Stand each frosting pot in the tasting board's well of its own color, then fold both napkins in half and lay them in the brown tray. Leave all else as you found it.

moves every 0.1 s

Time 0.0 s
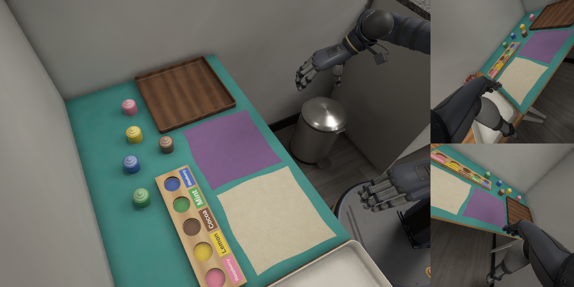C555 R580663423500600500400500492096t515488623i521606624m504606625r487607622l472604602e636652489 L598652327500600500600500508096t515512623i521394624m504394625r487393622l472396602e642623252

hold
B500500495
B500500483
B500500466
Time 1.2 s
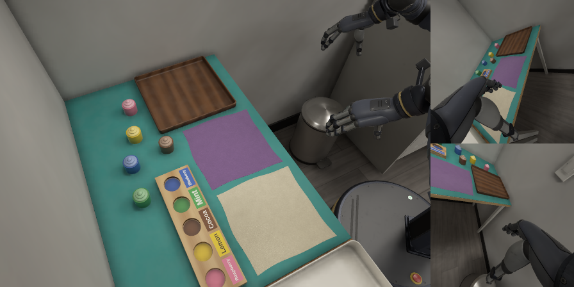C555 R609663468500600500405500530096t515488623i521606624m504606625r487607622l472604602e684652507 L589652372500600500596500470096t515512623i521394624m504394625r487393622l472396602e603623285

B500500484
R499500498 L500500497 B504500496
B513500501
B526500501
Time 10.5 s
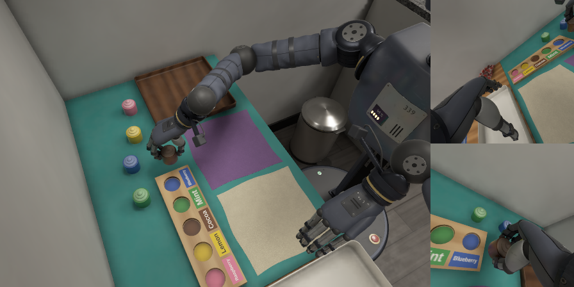C555 R467684370500600500402500483042t515519624i521576625m504576625r488570622l472573609e522660448 L558652308500600500588500548096t515512623i521394624m504394625r487393622l472396602e628623258

R518500450500491500500
R518499450500491500500
R519499450500491500500
R519500451500491500500
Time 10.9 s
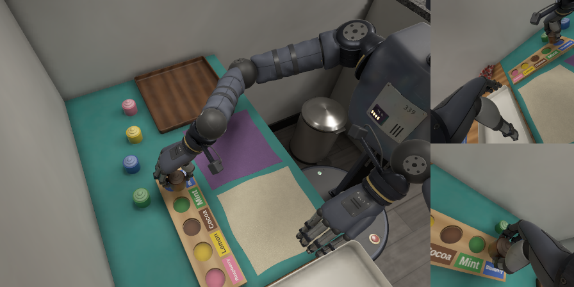C555 R475684348500600500405500470042t515519624i521576625m504576625r488570622l472573609e521660432 L558652308500600500588500548096t515512623i521394624m504394625r487393622l472396602e628623258

R518500451499491500500
R517500451499491500500
R517505454500492500500e506497466
R515511460500493500500e506497471
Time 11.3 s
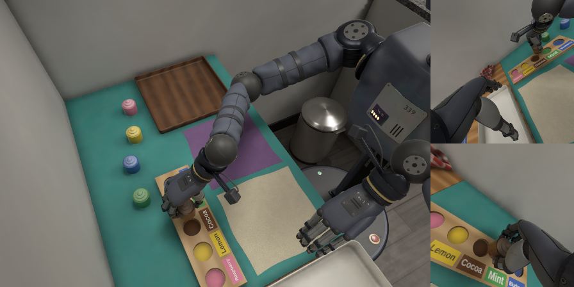C555 R482686328500600501409501458042t515519624i521576625m504576625r488570622l472573609e523659416 L558652308500600500588500548096t515512623i521394624m504394625r487393622l472396602e628623258

R510516475
R504519489499498501500
R501514498
hold
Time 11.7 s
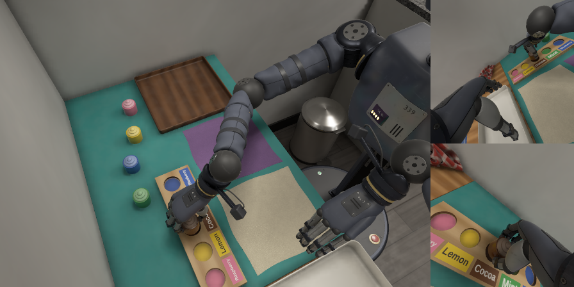C555 R484692323500600500411500455042t515519624i521576625m504576625r488570622l472573609e525661412 L558652308500600500588500548096t515512623i521394624m504394625r487393622l472396602e628623258

hold
hold
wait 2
R500500501
R501502501
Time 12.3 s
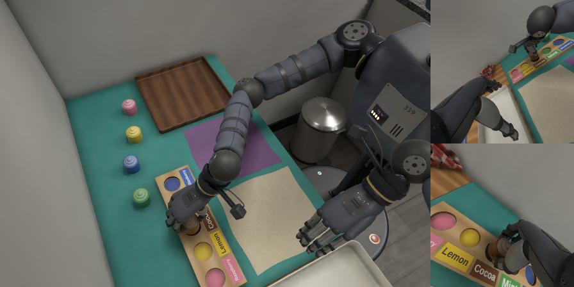C555 R484692323500600500411500455042t515519624i521576625m504576625r488570622l472573609e525662412 L558652308500600500588500548096t515512623i521394624m504394625r487393622l472396602e628623258

R502504501
R502505501
R501505501
R500505500
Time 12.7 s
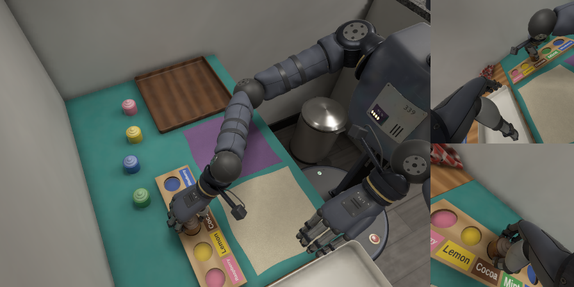C555 R484695324500600500411500455042t515519624i521576625m504576625r488570622l472573609e525663413 L558652308500600500588500548096t515512623i521394624m504394625r487393622l472396602e628623258

R500505500
R500505500
R500505500
R500504500
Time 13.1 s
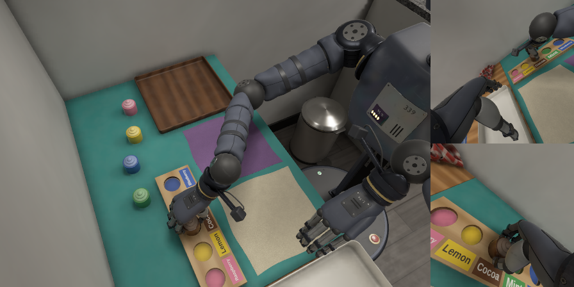C555 R484697324500600500411500455042t515519624i521576625m504576625r488570622l472573609e525664413 L558652308500600500588500548096t515512623i521394624m504394625r487393622l472396602e628623258

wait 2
Rt502510499m500496499
Rt501505500i500497500m500498500
Rt500499500i500501500m500501500
Rt500498500i500502500m500502500r500502500l500502500
Rt500497500i500503500m500503500r500504500l500504500
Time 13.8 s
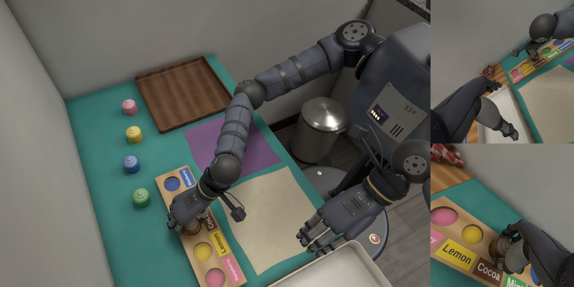C555 R484697324500600500411499455046t515517624i521577625m504577625r488571622l472573609e525664413 L558652308500600500588500548096t515512623i521394624m504394625r487393622l472396602e628623258

Rt500496500i500504500m500504500r500505500l500505500
Rt500494500i500505500m500505500r500510500l500510500
Rt500496500i500503500r500509500l500509500
hold
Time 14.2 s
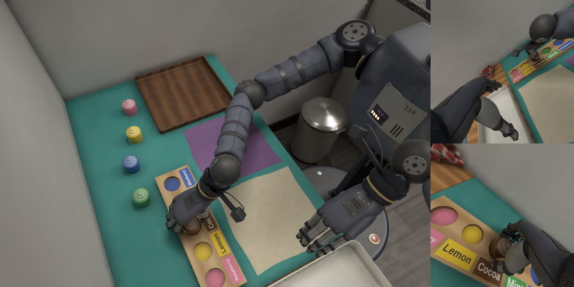C555 R484698324500600500411500455055t515512625i521582625m504582625r488581622l472584610e525664413 L558652308500600500588500548096t515512623i521394624m504394625r487393622l472396602e628623258

hold
hold
hold
R501486500
R500471501
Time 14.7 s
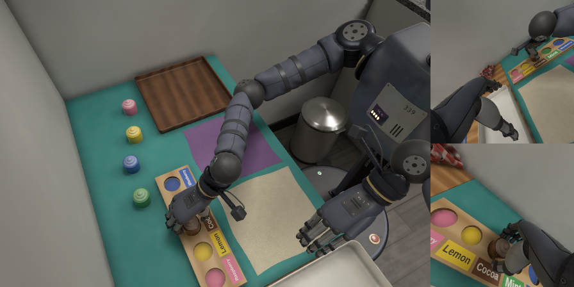C555 R484694324500600500411499455056t515512625i521582625m504582625r488582622l472585610e525663412 L558652308500600500588500548096t515512623i521394624m504394625r487393622l472396602e628623258

R498457503
R493454507500501500500t500499500i500501500r500501500
R481467518500504500500
R469484531501507499500m500501500e492487517
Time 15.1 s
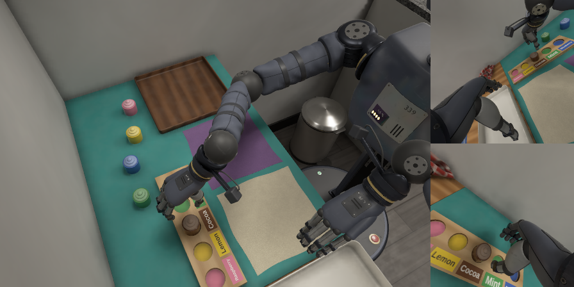C555 R479678329500600500409500459057t515511625i521583625m504582625r488583622l472585610e522656413 L558652308500600500588500548096t515512623i521394624m504394625r487393622l472396602e628623258

R462496538500508499500
R460499539500508500500i500501500r500501500l500501500
R461501538500508500500
R461499537500509500500t500499500
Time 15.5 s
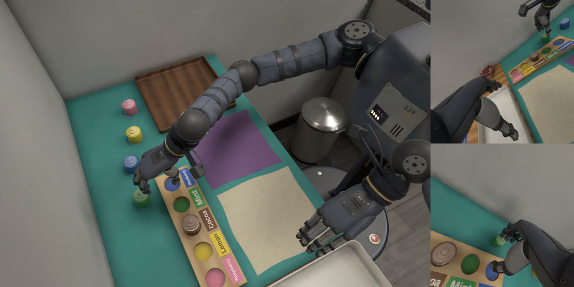C555 R464678344500600500405500469058t515511625i521583625m504583625r488584622l472586609e520654422 L558652308500600500588500548096t515512623i521394624m504394625r487393622l472396602e628623258

R461499538500509501500
R461500538500508501500m500501500l501501500
R461501538500508500500
R462501538500508500500t500499500i500501500r500501500e497490508
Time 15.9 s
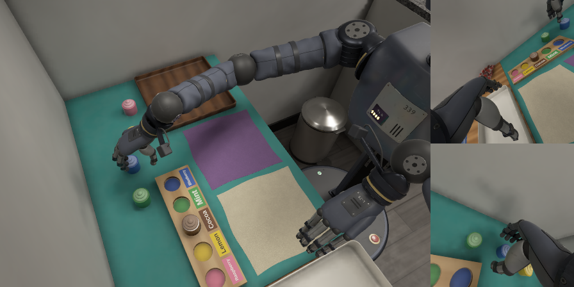C555 R445678362501600500402501482059t515510625i521583625m504584625r488584622l473587609e519651427 L558652308500600500588500548096t515512623i521394624m504394625r487393622l472396602e628623258

R464507536500508501500e497492506
R468514531500507501500e499496503
R480521520
R492522508500502500500
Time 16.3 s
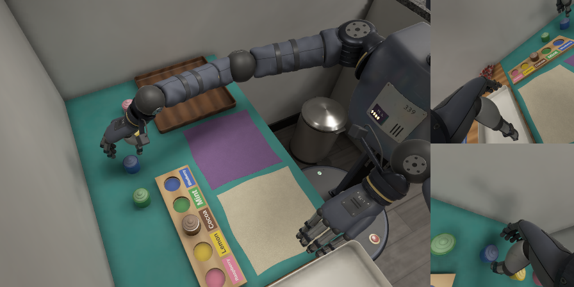C555 R434684373500600499401500490060t515509625i521584625m504584625r488585622l473587609e518649428 L558652308500600500588500548096t515512623i521394624m504394625r487393622l472396602e628623258

R499515502
hold
hold
R500500500
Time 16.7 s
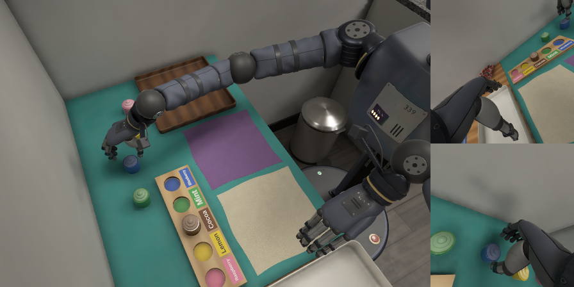C555 R434687373500600500400500491060t515509625i521584625m504584625r488585622l473587609e519651428 L558652308500600500588500548096t515512623i521394624m504394625r487393622l472396602e628623258

hold
hold
hold
R500508500
R500517500
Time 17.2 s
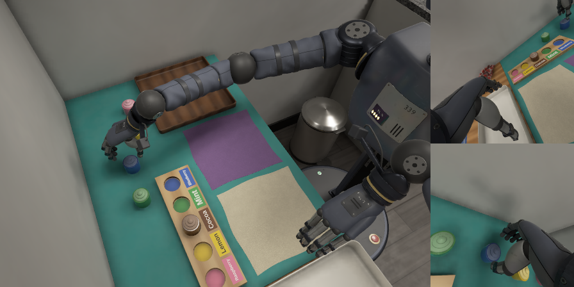C555 R434688373500600500400500491060t515509625i521584625m504584625r488585622l473587609e519652428 L558652308500600500588500548096t515512623i521394624m504394625r487393622l472396602e628623258

R500522500
R500521499
R501518499
R501515500
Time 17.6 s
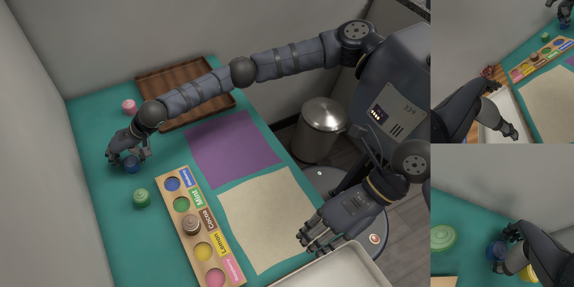C555 R434696373500600500400500491060t515509625i521584625m504584625r488585622l473587609e520656428 L558652308500600500588500548096t515512623i521394624m504394625r487393622l472396602e628623258

R500508500
hold
R500500500
Rt500504500i500496500m500496500r500496500l500497500
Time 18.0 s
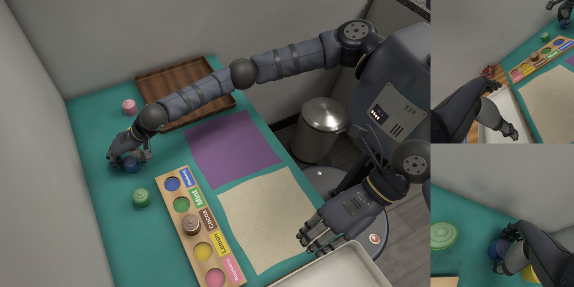C555 R434699373500600500400500491060t515509625i521584625m504584625r488585622l473587610e520656428 L558652308500600500588500548096t515512623i521394624m504394625r487393622l472396602e628623258

Rt500512500i500488500m500488500r500488500l500489500
Ri500488500r500488500
Rt500511500i500489500m500490500r500489500l500491499
Rt500500499i500502500m500503500r500498500l500498500
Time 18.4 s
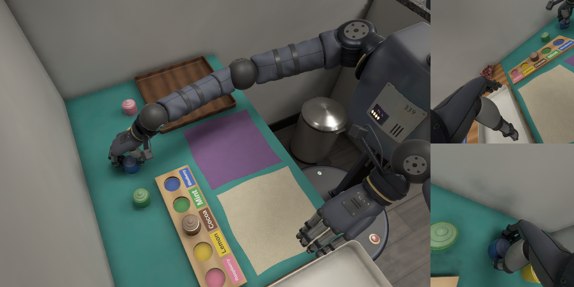C555 R434699373500600500400500491043t515517625i521574626m504574626r488571622l473575609e520657428 L558652308500600500588500548096t515512623i521394624m504394625r487393622l472396602e628623258

Rt501505499i500501500m500502500
Rt501510498i500499499m501501499
Rt501509499i500496499
Rt500511499i500491499m500495499r500496500l500496500
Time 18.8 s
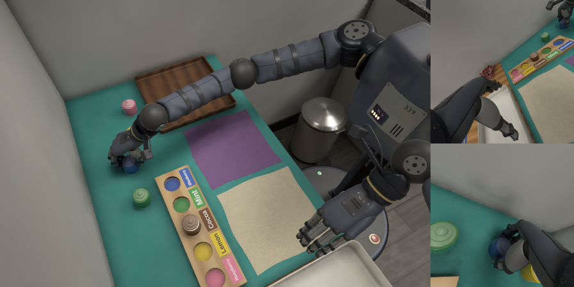C555 R434699373500600500400500491043t515519624i521576625m504577625r487573622l473576610e520657428 L558652308500600500588500548096t515512623i521394624m504394625r487393622l472396602e628623258

Rt500509499m500494499
Rt500510499
R500497500t501511498i499493499l500498500
R500486500
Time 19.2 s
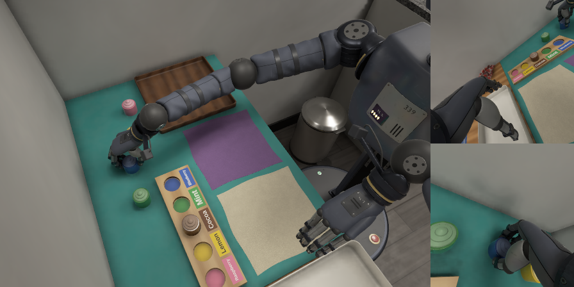C555 R434699373500600500400500491042t515518624i521575625m504575625r488569622l473571610e520656428 L558652308500600500588500548096t515512623i521394624m504394625r487393622l472396602e628623258

R501471500
R503457499500499500500
R508451496500497500500
R522463489500493500500
